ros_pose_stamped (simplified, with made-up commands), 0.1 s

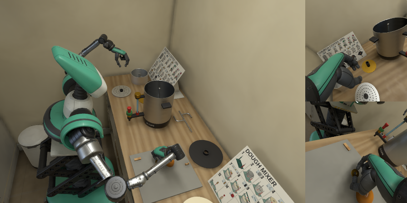R 457 -303 26, -1 -1 -100, -37 93 0, 12, tips 17 28 106, 18 65 108, 6 44 64, -10 41 58, -21 42 52. L 396 375 284, 8 -25 -97, -98 14 -12, 25, tips 15 -27 124, 23 -66 126, 6 -67 125, -10 -40 66, -21 -39 60. Base. Camera 166 -917 1034, 27 72 -64, 95 -30 6
right_pose: {position: {x: 0.4572, y: -0.3034, z: 0.0260}, orientation: {x: 0.189, y: -0.982, z: 0.003, w: 0.003}}
right_gripper: {position: 0.0120}
right_thumb: {thumb_x: 0.0174, thumb_y: 0.0277, thumb_z: 0.1064}
right_index: {index_x: 0.0178, index_y: 0.0648, index_z: 0.1080}
right_middle: {middle_x: 0.0061, middle_y: 0.0445, middle_z: 0.0644}
right_ring: {ring_x: -0.0099, ring_y: 0.0414, ring_z: 0.0575}
right_little: {little_x: -0.0215, little_y: 0.0416, little_z: 0.0520}
left_pose: {position: {x: 0.3956, y: 0.3745, z: 0.2842}, orientation: {x: 0.646, y: -0.752, z: 0.122, w: 0.050}}
left_gripper: {position: 0.0247}
left_thumb: {thumb_x: 0.0153, thumb_y: -0.0267, thumb_z: 0.1242}
left_index: {index_x: 0.0233, index_y: -0.0662, index_z: 0.1256}
left_middle: {middle_x: 0.0064, middle_y: -0.0666, middle_z: 0.1250}
left_ring: {ring_x: -0.0097, ring_y: -0.0399, ring_z: 0.0663}
left_little: {little_x: -0.0211, little_y: -0.0388, little_z: 0.0595}
base: {forward: 0.0000, left: 0.0000, turn_left: 0.000}

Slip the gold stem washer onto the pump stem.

right_pose: {position: {x: 0.4599, y: -0.2915, z: 0.0616}, orientation: {x: 0.158, y: -0.987, z: -0.001, w: 0.002}}
right_gripper: {position: 0.0077}
right_thumb: {thumb_x: 0.0170, thumb_y: 0.0293, thumb_z: 0.1051}
right_index: {index_x: 0.0182, index_y: 0.0610, index_z: 0.1061}
right_middle: {middle_x: 0.0061, middle_y: 0.0446, middle_z: 0.0644}
right_ring: {ring_x: -0.0100, ring_y: 0.0415, ring_z: 0.0574}
right_little: {little_x: -0.0208, little_y: 0.0412, little_z: 0.0522}
left_pose: {position: {x: 0.3955, y: 0.3746, z: 0.2842}, orientation: {x: 0.646, y: -0.752, z: 0.122, w: 0.050}}
left_thumb: {thumb_x: 0.0154, thumb_y: -0.0269, thumb_z: 0.1244}
left_index: {index_x: 0.0233, index_y: -0.0666, index_z: 0.1254}
left_middle: {middle_x: 0.0064, middle_y: -0.0672, middle_z: 0.1255}
left_ring: {ring_x: -0.0098, ring_y: -0.0398, ring_z: 0.0662}
left_little: {little_x: -0.0213, little_y: -0.0393, little_z: 0.0592}
base: {forward: 0.0000, left: -0.0002, turn_left: 0.000}
